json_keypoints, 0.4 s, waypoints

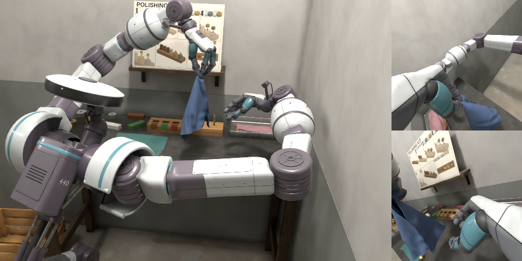R 709 -262 995, -47 66 -58, 81 58 1, 37, tips 22 29 153, 30 87 155, 6 87 155. L 630 -165 1175, 0 0 -100, -4 100 0, 0, tips 21 -45 152, 30 -60 154, 6 -58 153. Base. Camera -586 -866 1582, 78 46 -43, 52 -85 3
{"right": {"points": [765.9, -341.7, 1064.6, 686.0, -278.7, 994.8, 732.6, -245.3, 995.2], "thumb": [21.5, 29.1, 153.4], "index": [29.7, 86.8, 154.8], "middle": [6.0, 86.9, 154.8]}, "left": {"points": [629.6, -165.3, 1295.2, 629.7, -154.9, 1175.2, 630.5, -174.8, 1175.1], "thumb": [20.8, -45.0, 151.7], "index": [30.1, -60.2, 154.1], "middle": [5.9, -57.7, 152.9]}, "base": [0.0, 0.0, 0.000]}

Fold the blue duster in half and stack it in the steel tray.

{"right": {"points": [756.1, -347.7, 1065.7, 680.2, -278.9, 996.8, 729.3, -248.5, 997.4], "thumb": [21.8, 29.4, 153.5], "index": [29.7, 86.9, 155.1], "middle": [6.0, 87.1, 154.9]}, "left": {"points": [628.6, -164.8, 1295.6, 627.4, -154.8, 1175.6, 631.8, -174.3, 1175.6], "thumb": [23.8, -61.2, 146.1], "index": [28.8, -46.5, 148.1], "middle": [6.0, -54.2, 150.8]}}
